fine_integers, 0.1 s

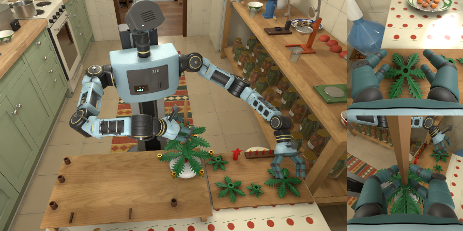R 475 83 292, -28 78 -56, 94 33 -1, 19, tips 19 -17 131, 19 18 131, -19 18 131, -19 -18 131. L 657 476 88, 80 -16 -57, -20 -98 0, 72, tips 19 44 131, 19 -44 131, -19 -45 131, -19 44 131. Base. Camera 1089 -117 948, -72 18 -67, 26 97 -2
47513,8320,29231,-12993,-18334,-6855,1890,1858,-1730,13088,1857,1780,13107,-1857,1800,13129,-1857,-1777,13133,65706,47615,8821,26962,-2688,14074,7186,1857,4383,13125,1857,-4423,13122,-1857,-4458,13108,-1857,4444,13083,0,0,0

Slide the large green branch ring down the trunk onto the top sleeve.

47459,8288,24364,-13003,-18358,-6823,1868,1858,-1726,13091,1857,1748,13097,-1857,201,12531,-1857,-375,12532,65714,47615,8819,26960,-2688,14082,7217,1857,4400,13125,1857,-4450,13121,-1857,-4491,13030,-1857,4496,13077,-20,-11,-2
